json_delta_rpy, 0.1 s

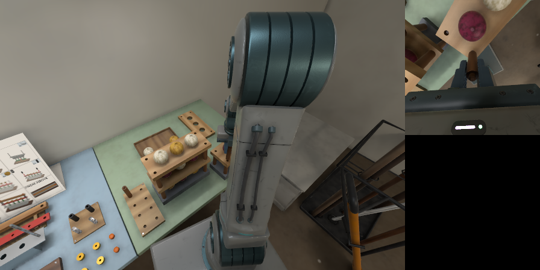R 353 -165 207, 0 0 -100, -48 -88 0, 18. Base. Camera -4 117 771, 62 -28 -73, -41 -91 0

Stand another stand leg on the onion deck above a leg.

{"arm": {"position": {"x": -0.2, "y": 0.1, "z": -2.5}, "grip": 0.08}}
